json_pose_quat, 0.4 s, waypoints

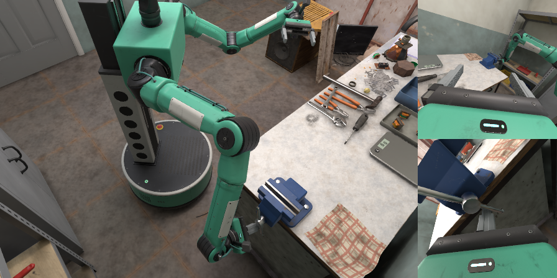R 493 -595 746, 78 51 -37, 31 -82 -49, 0. L 644 112 1033, 2 -100 -7, -100 -2 9, 110. Camera 344 -945 1703, -5 60 -80, 100 8 0
{"right": {"position": [0.493, -0.595, 0.746], "rotation": [0.303, -0.827, -0.015, -0.474], "gripper": 0.000}, "left": {"position": [0.644, 0.112, 1.033], "rotation": [0.499, 0.543, -0.490, 0.464], "gripper": 0.110}}

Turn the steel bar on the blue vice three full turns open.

{"right": {"position": [0.529, -0.637, 0.814], "rotation": [0.299, -0.829, -0.011, -0.472], "gripper": 0.001}, "left": {"position": [0.646, 0.109, 1.032]}}
